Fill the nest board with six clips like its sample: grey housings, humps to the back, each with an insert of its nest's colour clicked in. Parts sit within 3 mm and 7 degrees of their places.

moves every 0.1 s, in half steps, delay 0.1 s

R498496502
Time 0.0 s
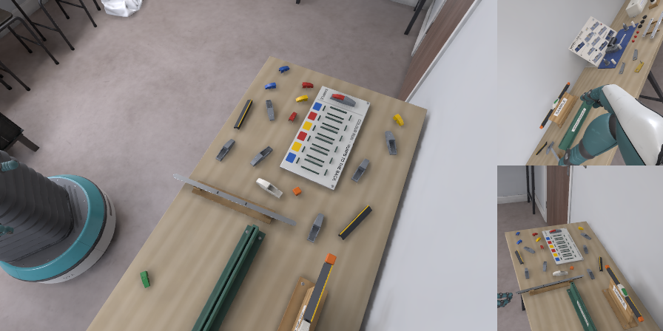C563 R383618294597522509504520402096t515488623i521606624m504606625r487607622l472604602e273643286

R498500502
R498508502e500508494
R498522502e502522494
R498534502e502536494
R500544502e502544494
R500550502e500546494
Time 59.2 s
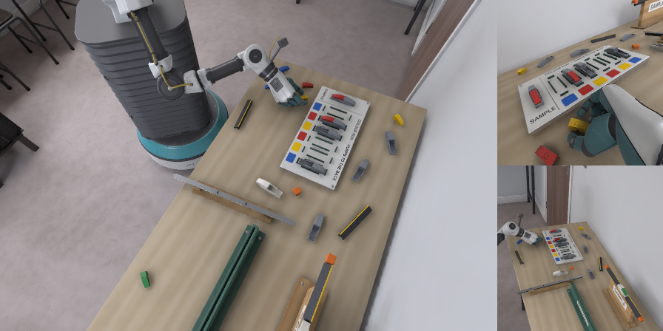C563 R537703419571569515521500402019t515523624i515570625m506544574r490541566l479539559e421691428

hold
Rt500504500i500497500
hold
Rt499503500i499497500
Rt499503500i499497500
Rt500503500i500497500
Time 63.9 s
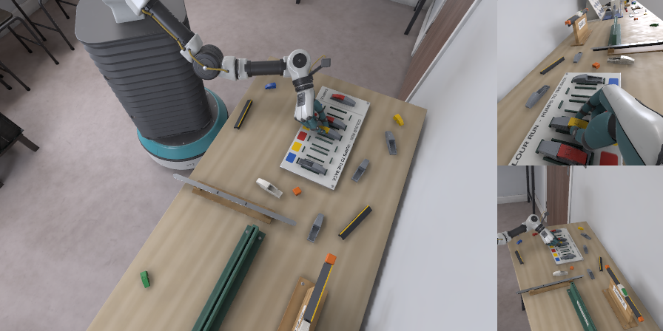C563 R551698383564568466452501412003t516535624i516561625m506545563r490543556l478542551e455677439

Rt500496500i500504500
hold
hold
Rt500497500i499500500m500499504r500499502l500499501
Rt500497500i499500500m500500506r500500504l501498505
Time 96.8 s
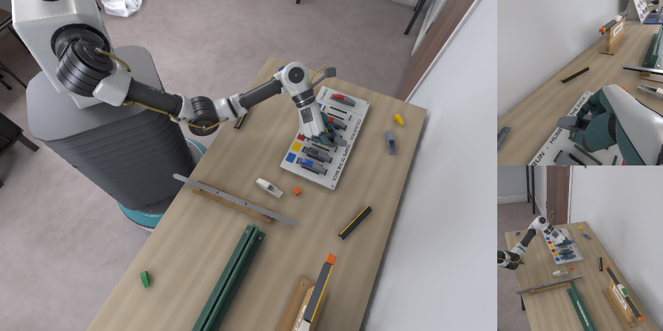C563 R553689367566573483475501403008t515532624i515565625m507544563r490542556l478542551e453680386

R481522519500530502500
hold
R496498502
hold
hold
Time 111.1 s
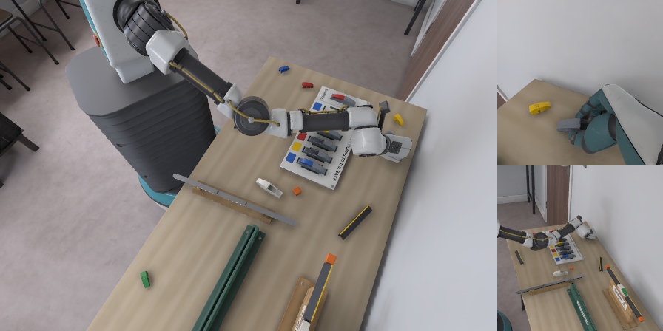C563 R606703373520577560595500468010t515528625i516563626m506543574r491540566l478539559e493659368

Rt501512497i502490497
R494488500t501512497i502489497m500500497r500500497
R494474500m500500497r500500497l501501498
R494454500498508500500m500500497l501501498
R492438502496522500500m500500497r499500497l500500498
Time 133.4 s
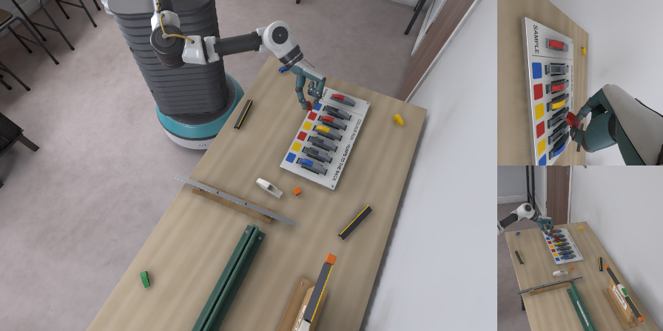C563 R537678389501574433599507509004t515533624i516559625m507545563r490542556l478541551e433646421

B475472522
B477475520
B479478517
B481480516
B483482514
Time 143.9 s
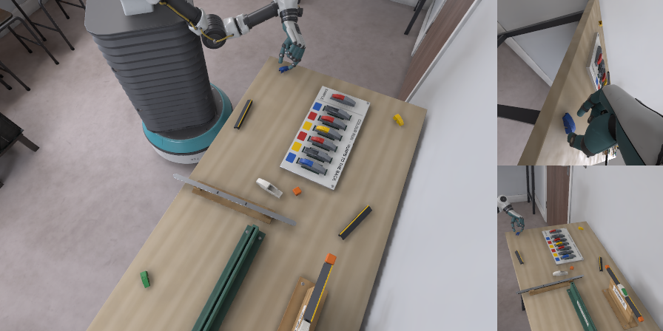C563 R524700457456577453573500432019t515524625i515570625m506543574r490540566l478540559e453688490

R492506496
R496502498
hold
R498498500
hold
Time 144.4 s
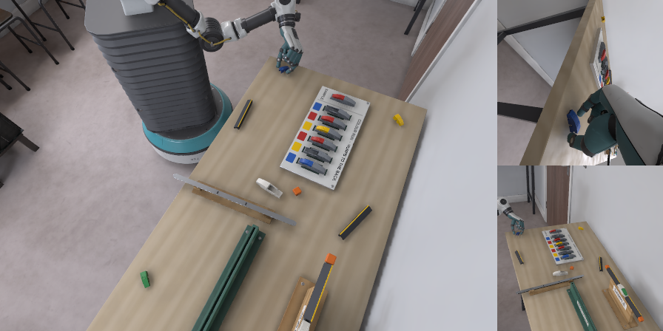C563 R522703456456577453573500432019t515523625i515570625m506543574r490540566l478540559e451690488

hold
Rt500507500i500495500
hold
Rt500507500i500495500
Rt500505500i500495500
Rt500505500i500495500
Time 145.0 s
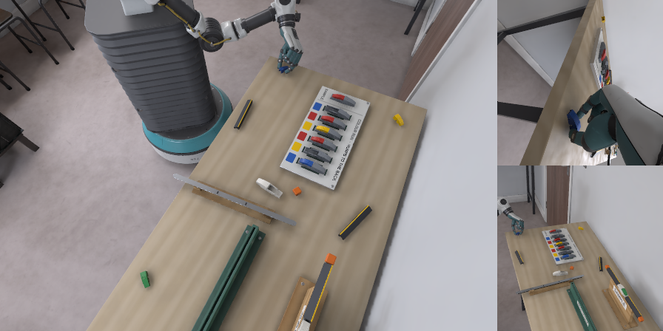C563 R522703456456577453573500432009t515531625i515565626m506543574r490540566l478540559e451690488

Rt499506500i500494500
Rt500506500i501494500
Rt500504499i500496499
Rt501508497i501492497m500500498r500500498l501500499
Rt502512495i502489495m500500497r500500497l501500497
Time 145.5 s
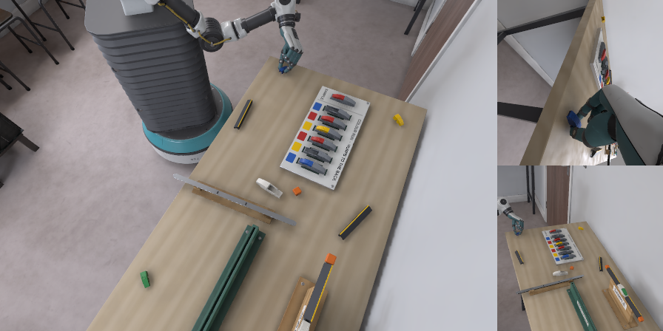C563 R522703456456577453573500432003t515534625i515561626m506544574r490540565l478540559e451690488

R498488502i502489496m500500497r500500497
R498474502m500500497r500500497l501500498
R507460488500490500500m500500497r500500497l500500498
R526456465500470502500m500500497r500500497l500500498
R539460444498452502500
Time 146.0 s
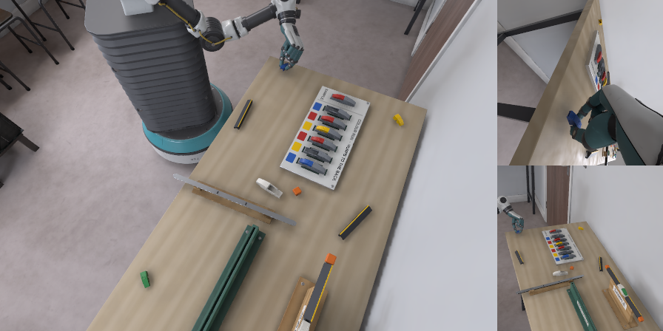C563 R523698454458577452576500435002t515535624i516560625m506544569r490540561l479540555e452689488

R541466440498442504500m500500497r500501497l500501498
R535476446498438504500
R532478452500436504500m500500497r500501498l500501498
R530484454500436504500
R530486454500436504500m500501497r499501499l500501498
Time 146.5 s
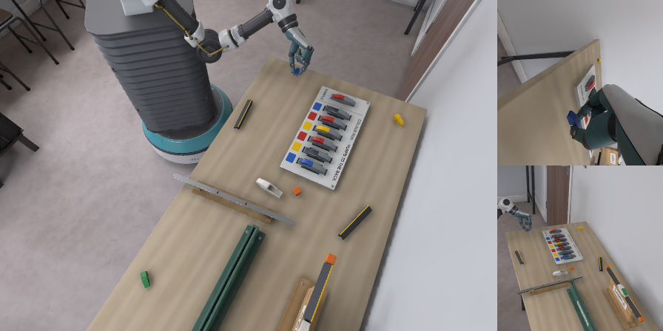C563 R534692441483575437597504477002t515535624i516560625m506544565r490541558l478541552e450691474

R528490455498436504500
R526490457498436504500
R526492457500436504500r500501499
R528492455500436504500
R528494453502436504500
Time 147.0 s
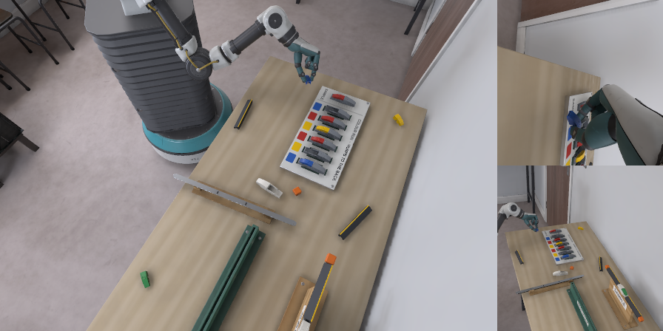C563 R542691429514575435595508530003t515535624i516560625m506545563r490542556l478542551e445689449

R530496450502436504500
R531498446502436504500
R533500444500436504500
R537500440500438504500
R541504436500442504500
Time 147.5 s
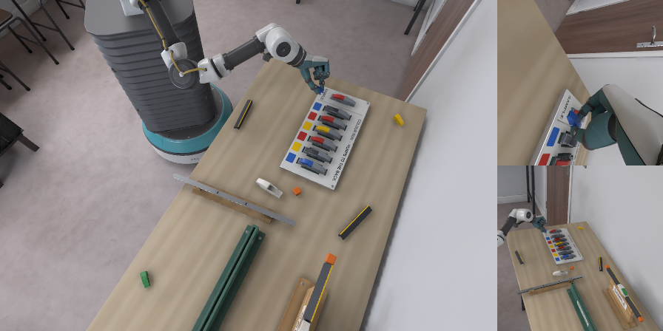C563 R552691416544576452563512577003t515535624i516560625m506545563r490542556l478542551e440669418

R543504434500446504500
R541504440502456502500
R530502456502470502500
R515502479500484500500
hold
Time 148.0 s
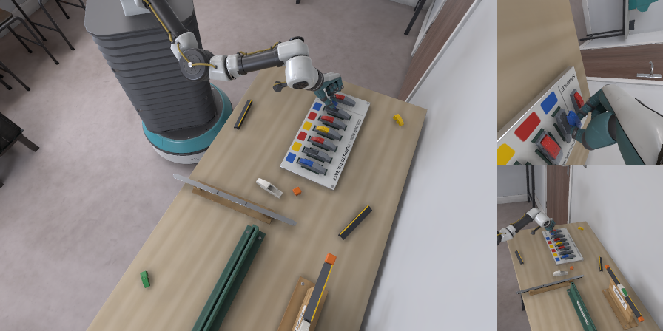C563 R561693404555577468537512592003t515535624i516560625m506545563r490542556l478542551e451661420

R496496502
hold
hold
hold
R500500500502502498500t503512496i501490497
R500504496502504498500
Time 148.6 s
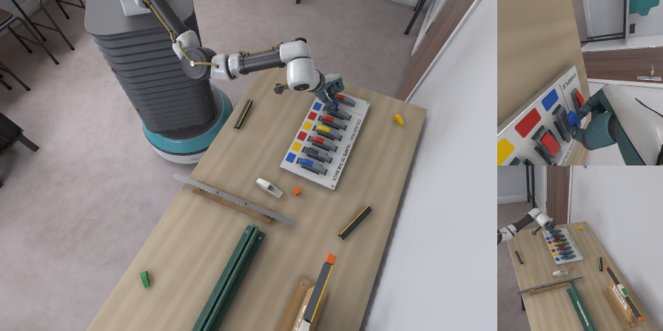C563 R561693404556577469535512593003t515535624i516560625m506545563r490542556l478542551e453661420

R498508496
R498508498
R500508502
R502508502502500498500
R502504504
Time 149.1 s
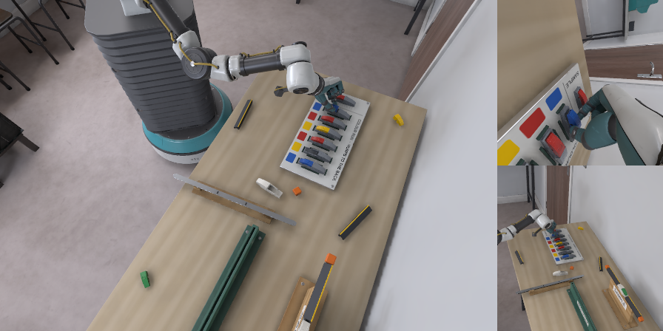C563 R561696403556577468537511592003t516535624i515561625m506545563r490542556l478542551e453661421

R500502504504500498500
R498500504508500496500t501510497
R496502500514500493500
R496500496514500493500
R496498496514500493500
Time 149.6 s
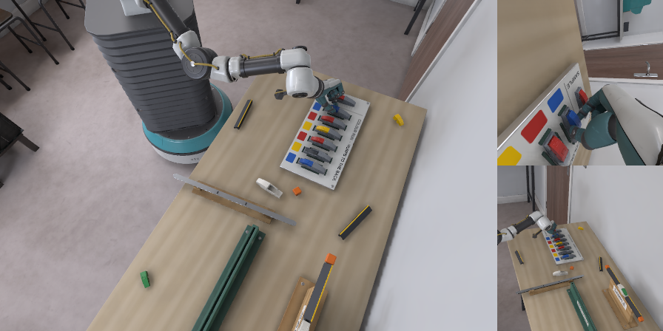C563 R562698403558577473537504593002t517535624i515561625m506545563r490542556l478542551e452661420

R496496498
hold
Rt500510497
hold
hold
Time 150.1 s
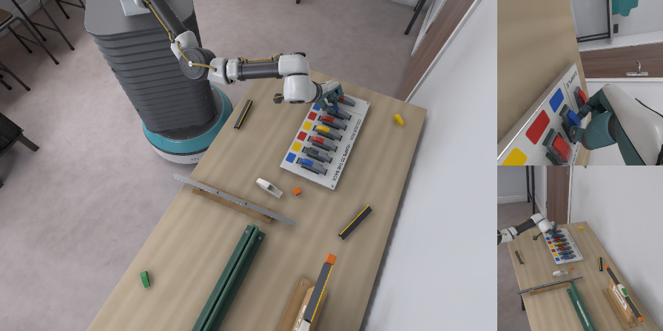C563 R562698403560576477537499593002t516535624i515561625m506545563r490542556l478542551e452660419

Rt500505498i501494498
Rt501500500i500499500
Rt501498500i500502500
Rt500496500i499504500
Rt500496500i500505500
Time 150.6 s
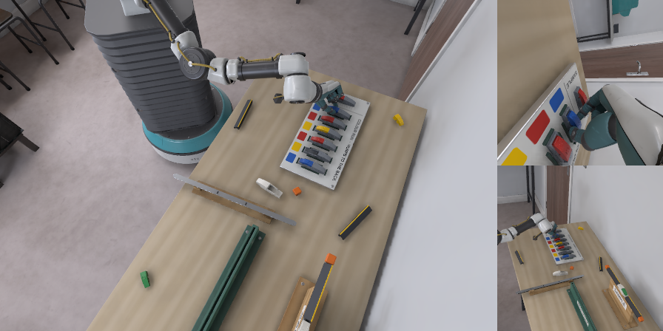C563 R562698402560576477537499593005t517533624i515562625m506545563r490542556l478542551e452660419

hold
Rt500497500i500501500m500500502r500498502l500499501
Rt499498500m500498507r500498506l501498506
R496484502t499498500m500499508l500499504
R496466502l500499503
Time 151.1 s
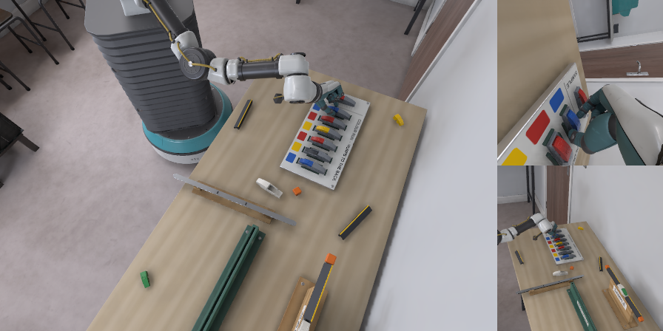C563 R562698403560576477537499593011t516529624i515566626m506543567r490540560l478540554e452660419

R493454512500506500500m500500505r500500502l500500502
R484454535498518500500m500500502r500500502
R475462557498528500500m500500502r500500502
R470466572498536498500m500500502r500500502l500500502
R470470580500542498500r500500502
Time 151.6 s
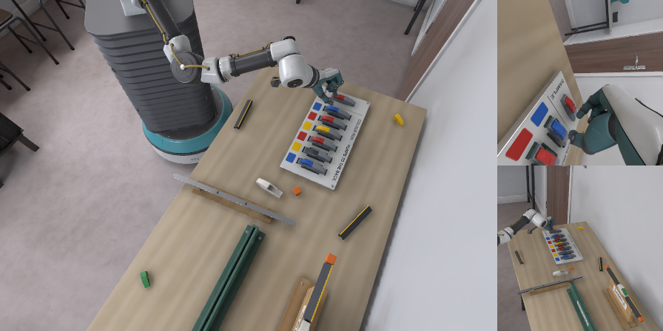C563 R559689409557576469548500587012t515528624i515566626m507543573r490540564l478540557e445661415

R468476584500548498500r500500502
R470482582500544498500l501500501
R471488570498536498500
R480492545498522500500l501499501
R489494521
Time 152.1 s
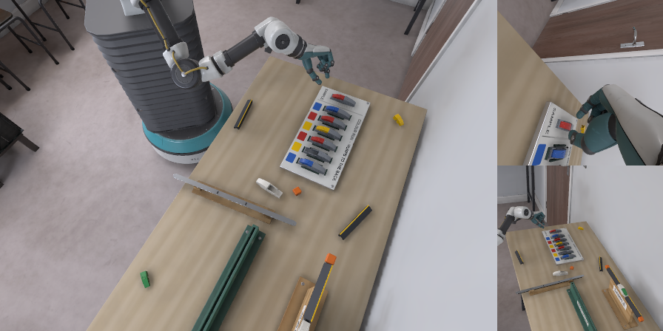C563 R552685427544575451575500566012t515528624i515566625m507543574r490540566l479540559e440676425

R496496504500502500500
R498498500
hold
B501498500
B508493501
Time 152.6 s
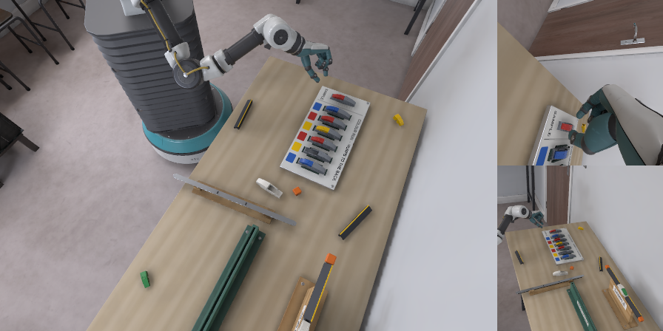C563 R552685428543575450576500565012t515528624i515566625m507543574r490540566l479539560e441677425

B518485502
B529476503
B538469504
B543464504
B545462505
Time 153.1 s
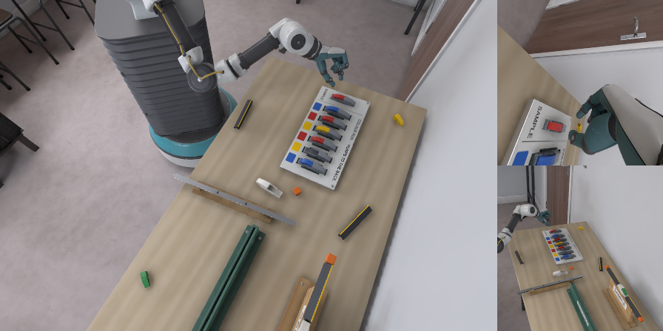C563 R567685421544575451575500566012t515528624i515566625m507543574r490540566l479539560e453676420

B544464505
B540468504
B532474503
B522481502
B512490501
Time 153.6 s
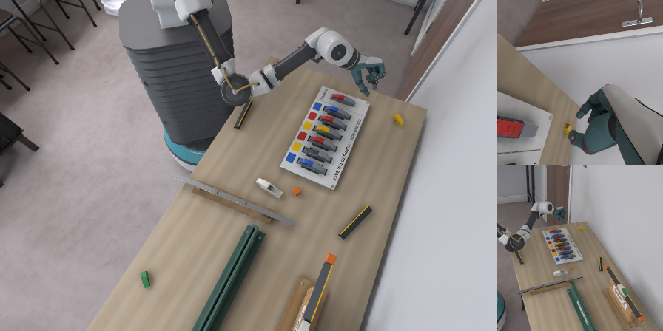C563 R592686412544576452574500567012t515528624i515566625m507543574r490540566l479539560e479676408

hold
hold
hold
hold
hold
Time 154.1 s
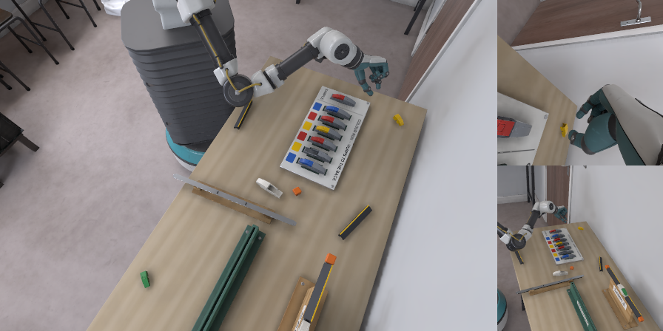C563 R593685411544575451574500567012t515528624i515566625m507543574r490540566l479539560e482676406

hold
hold
hold
R526494491500512500500
R555496481498526498500
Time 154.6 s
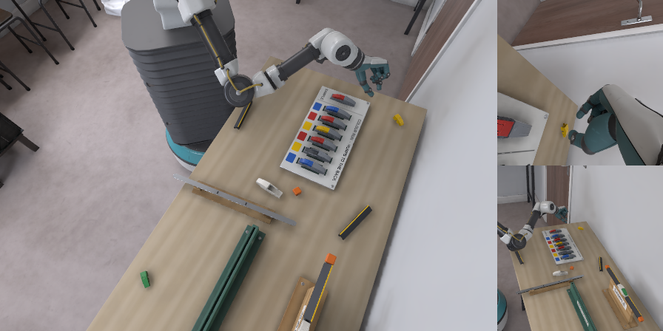C563 R593685411544575451574500567012t515528624i515566625m507543574r490540566l479539560e482676406

R583512476498540498500
R589530475496546498500
R575542480498538500500
R553540485498522498500
R526526491498510498500
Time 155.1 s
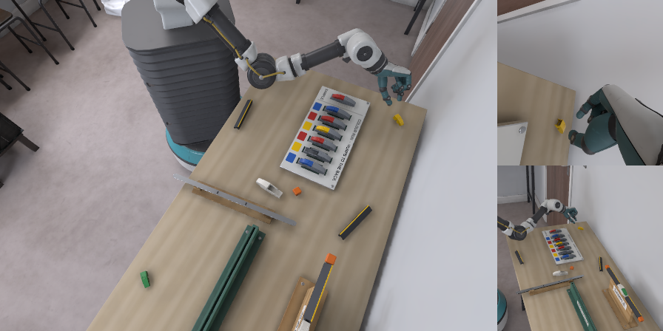C563 R611692404528575440591500542012t515528624i515566625m507543574r490540566l479539560e500678428

hold
R498498502
hold
hold
hold
R503512488t500495500i500504500
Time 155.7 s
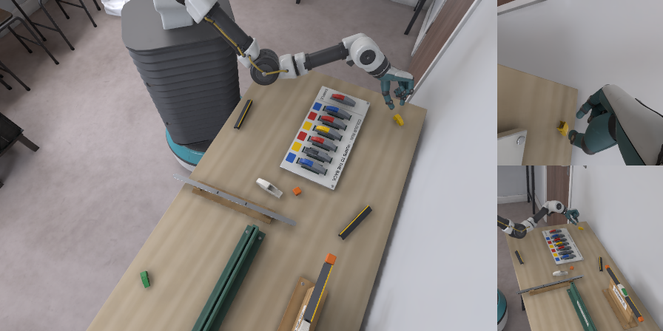C563 R613694403527574439592500540012t515528624i515566625m507543574r490540566l479539560e503677432

R511526475
R514534467
R513530471
R507520480
R503512488
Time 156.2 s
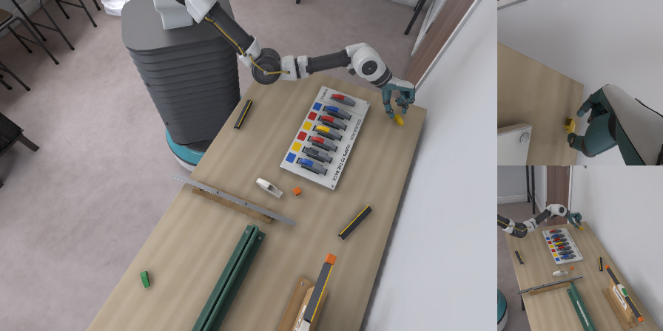C563 R616701398527575439592500540018t515523624i515570626m507543575r490540566l479539560e505676431

R500504494
R500502498498500500500
hold
R498496502
hold
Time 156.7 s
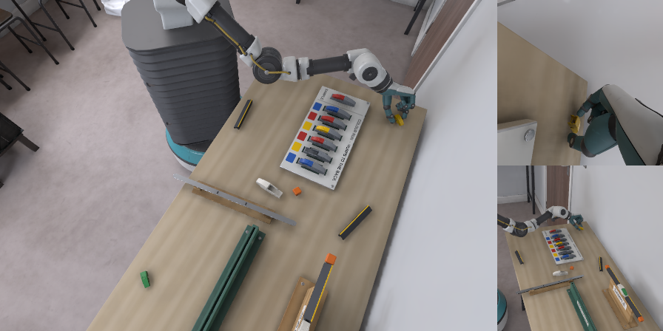C563 R617703396527574438592500540019t515523624i515570626m507543575r490540566l479539560e505675431

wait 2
Rt500505500i500495500
hold
Ri500494500
Rt499504500i500494500
Ri500494500
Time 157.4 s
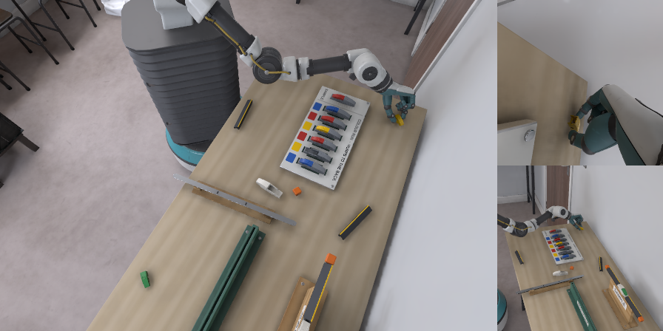C563 R617703396527574438592500540011t515528624i515564626m507543575r490540566l479539560e505675431

Rt500504500i501494500
Rt500504500i501494500
Rt500504500i501494500
Rt500503499i500496498m500500499
Rt501507498i501492497m500500498r500500498l500500498
